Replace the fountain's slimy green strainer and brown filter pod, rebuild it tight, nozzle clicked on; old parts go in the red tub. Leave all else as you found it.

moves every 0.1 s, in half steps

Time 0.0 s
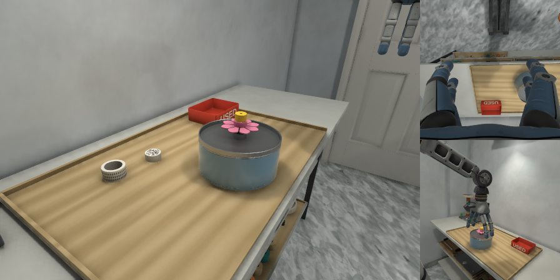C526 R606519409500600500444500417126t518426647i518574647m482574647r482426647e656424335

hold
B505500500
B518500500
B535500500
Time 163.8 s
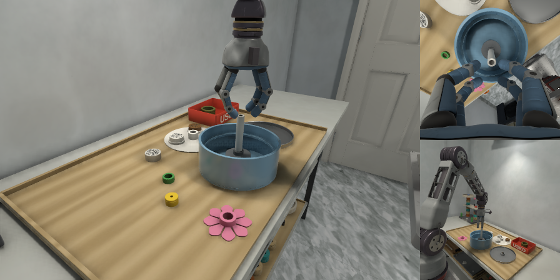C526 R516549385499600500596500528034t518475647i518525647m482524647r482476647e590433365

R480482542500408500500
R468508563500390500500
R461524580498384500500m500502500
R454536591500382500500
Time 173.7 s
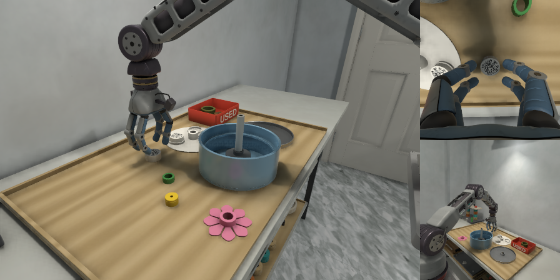C526 R459581400500600500444500417046t518469647i518531647m482531646r482469647e542478378

R500526500t500502500i500498500m500499500r500502500
R500536500t500505500i500495500m500495500r500505500
R500530500i500495500
R500522500t500505500i500495500m500495500r500505500
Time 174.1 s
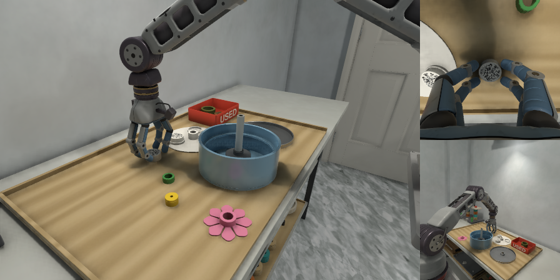C526 R459587400500600500444500417037t518473646i518526647m482527646r482473647e540481379

Rt500505500i500495500m500496500r500505500
Rt500505500i500495500m500496500r500505500
Rt500505500i500495500m500496500r500505500
Rt500505500i500495500m500496500r500505500
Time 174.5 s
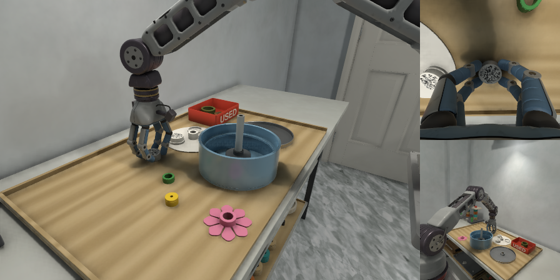C526 R459587400500600500444500417027t518479647i518522647m482523646r482478647e540481379

Rt500505500i500498500m500496500r500505500
Rt500501499i500497499m500498499r500502499
Rt500504498i500491497m500493498r500507498
Rt500508497i500486495m500488496r500511496
R500494500t500507498i500490497m500491498r500509497
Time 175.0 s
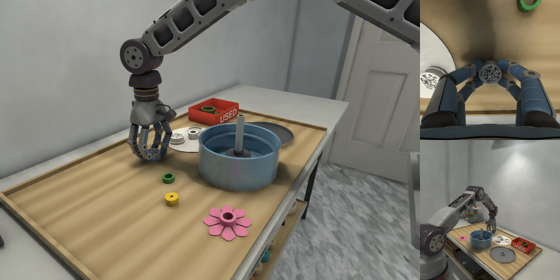C526 R459587400500600500444500417024t518480646i518520646m482521646r482480647e540481379

R500480500
R505462506502506500500
R512448517502516500500
R522448536500532500500
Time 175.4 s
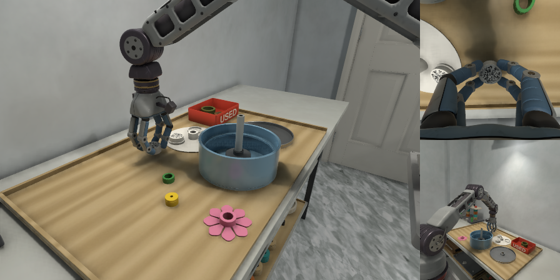C526 R460581401500600501440501420023t518481646i518520646m482521646r482480646e542478379

R536458561500546500500
R548474578500554500500
R555488591500558500500
R555498595500558500500
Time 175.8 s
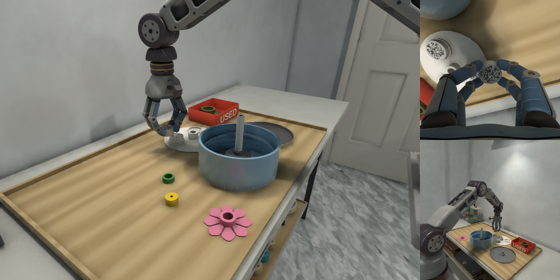C526 R469575416500600500416500446023t518481646i518520646m482521646r482480646e548472386

R557502597500558500500
R557502595500558500500
R557502595500558500500
R550506584502552498500
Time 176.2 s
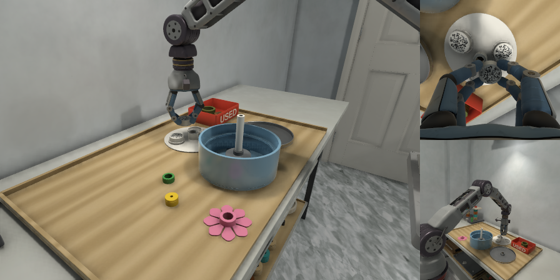C526 R478575433500600500402500479023t518481646i518520646m482521646r482480646e554470396

R538510565502540500500
R524518540500526500500
R512520519
R503520506
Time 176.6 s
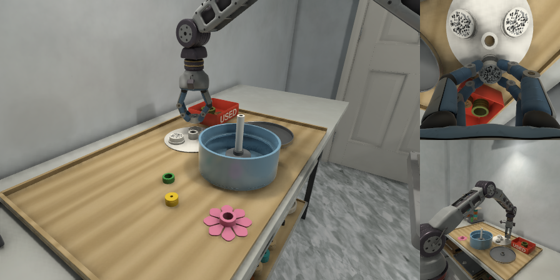C526 R485578445500600500400500504023t518481646i518520646m482521646r482480646e556471401

R500512500
R500508500
hold
hold
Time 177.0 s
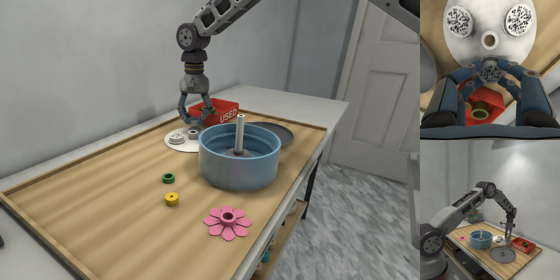C526 R486580446500600500400500504023t518481646i518520646m482521646r482480646e556472402

hold
R500512498
R500524498
R500532498
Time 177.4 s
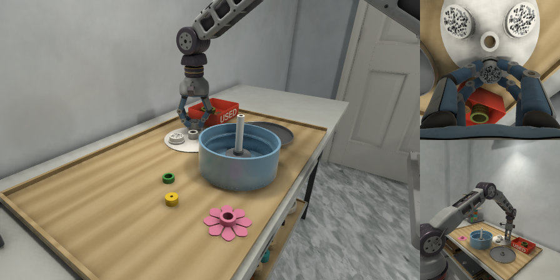C526 R486583445500600500400500504023t518481646i518520646m482521646r482480646e555473402

R500528500
R500518500
R500508500
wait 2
R500500500t500503499i500495499m500495499r500505499
R500498500t500501500i500499500m500499500r500501500
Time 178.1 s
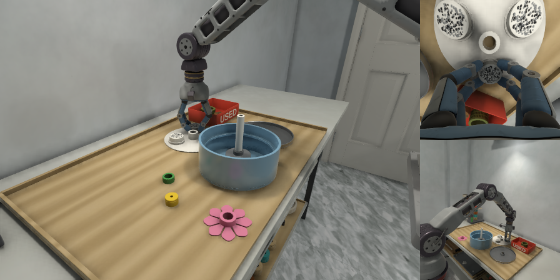C526 R485586445500600500400500504023t518481646i518520646m482521646r482480646e554475402

Rt500499500i500501500m500501500r500499500
R500498500
R500498500t500499500i500501500m500501500r500499500
Rt500499500m500501500r500499500
Rt500495500i500505500m500505500r500495500
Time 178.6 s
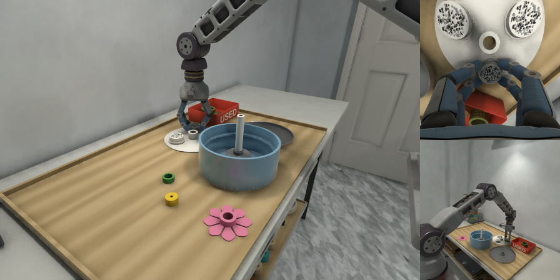C526 R485586445500600500400500504027t518479647i518522647m482523647r482478647e554475402

Rt500490500i500509500m500509500r500491500
hold
R500498500t500495500m500504500
R500486500
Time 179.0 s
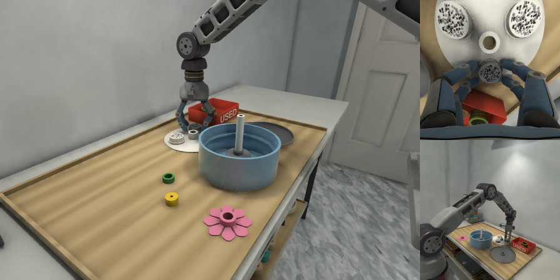C526 R485586445500600500400500504045t518469647i518530647m482531647r482470647e554475402

R500472500t500502500i500498500m500498500r500502500
R499454494500488500500t500505500i500494500m500495500r500505500
R498446484500472500500t500505500m500495500
R496450460500452500500t500505500i500494500m500495500r500505500
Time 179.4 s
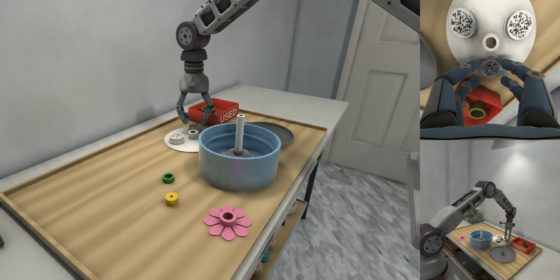C526 R485578444500600500400500495037t518473647i518526647m482527647r482473647e557471400

R496468440500438500500t500505500i500496500m500495500r500505500
R496490438500440500500t500503499i500495499m500495499r500505499
R497508452500454500500t500501500i500498500m500499500r500501500
R500526474500474498500t500501500m500499500r500501500
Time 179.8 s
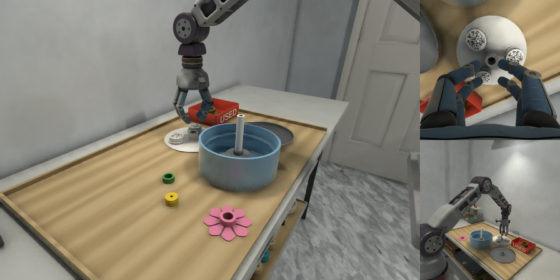C526 R485575433500600500409500458028t518478646i518522646m482523646r482478646e557465394

R499528490
R500522500m500499500
R500510502
hold
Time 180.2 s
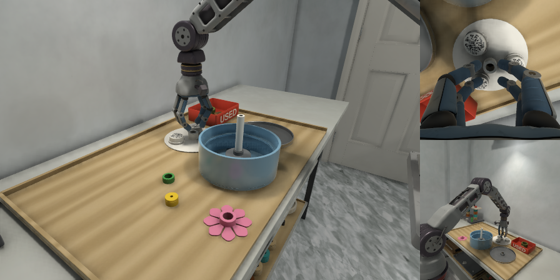C526 R485579432500600500411501454028t518478646i518522647m482522646r482478647e556467394

hold
hold
R500514500
R500526500t500501500i500498500m500499500r500502500
R500536500498502500500t500505500i500494500m500495500r500505500
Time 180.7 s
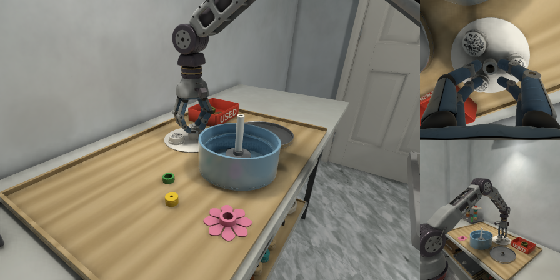C526 R485580432500600500411500454027t518478646i518522647m482522646r482478647e555468394

R500532500r500505500
R500522500t500505500i500494500m500495500r500505500
Rt500505500i500494500m500495500r500505500
Rt500505500i500494500m500495500r500505500
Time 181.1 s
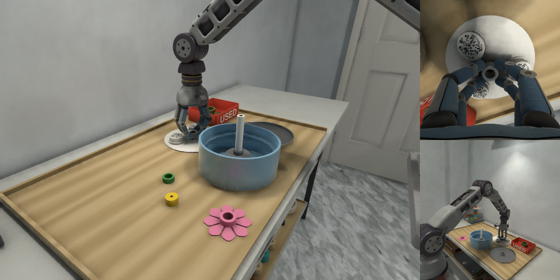C526 R485586432500600500411500455014t518485646i518515647m482516647r482484647e554470395

R500500500t500505500i500494500m500495500r500505500
Rt500499500i500499499m500495500r500505500
Rt500499500m500498500r500505500
Rt500504498i500493497m500496498r500505498
Rt500506498i500490497m500494497r500506497
hold
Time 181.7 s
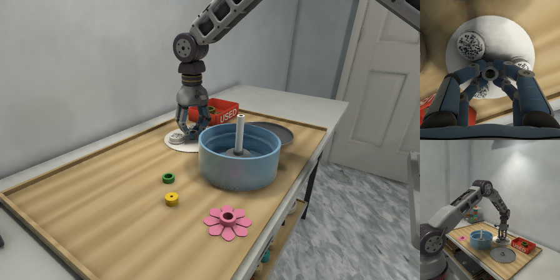C526 R485586432500600500411500455009t518487646i518512647m482512646r482488647e554470395

hold
R500486500
R500468500
R500436500
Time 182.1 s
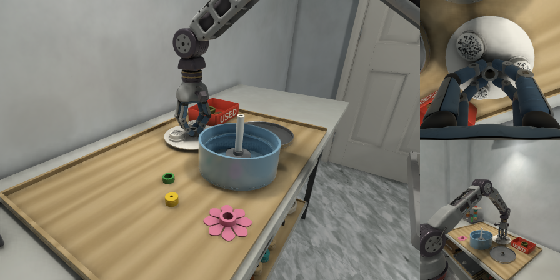C526 R485582432500600500411500455008t518487646i518512647m482512646r482488647e555469395

R500412500
R500392500t500505498r500506497
R502390498t500506498i500491497m500494498r500507497
R511400485i500490496m500493498r500508497
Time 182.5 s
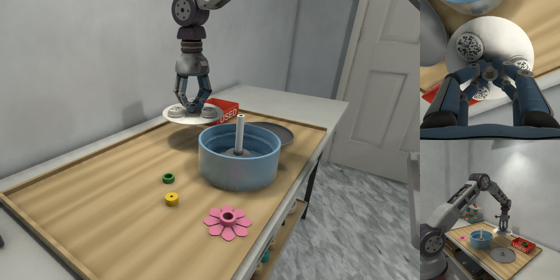C526 R485564432500600500411500455008t519487646i518511647m482512646r482489646e560461392

R521416470
R537434446m500493497
R552446429
R560458414
